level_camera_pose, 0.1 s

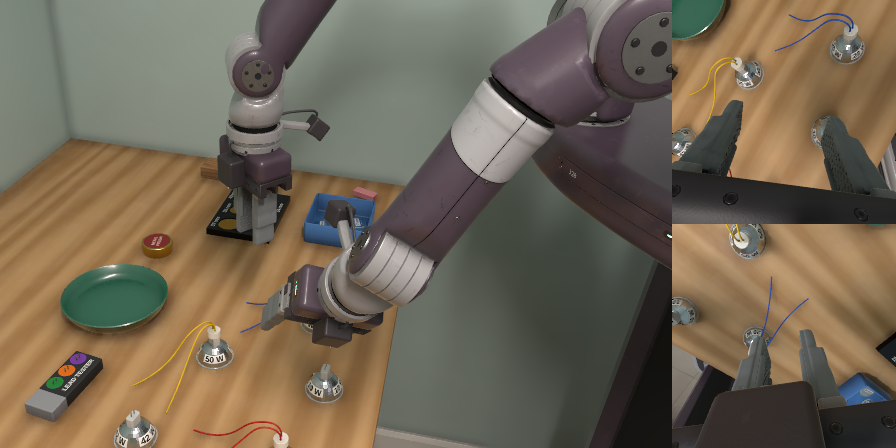R -78 494 776, 0 100 0, -64 0 77, 29. L -8 529 626, -36 78 51, 93 32 17, 70. Camera 654, 3 53 85, 100 -6 0
R481623444500600500436500577029 L498632407464578551593532517070

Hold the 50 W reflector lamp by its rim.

R476628437499600500433500574029 L491636410450567555586528543070
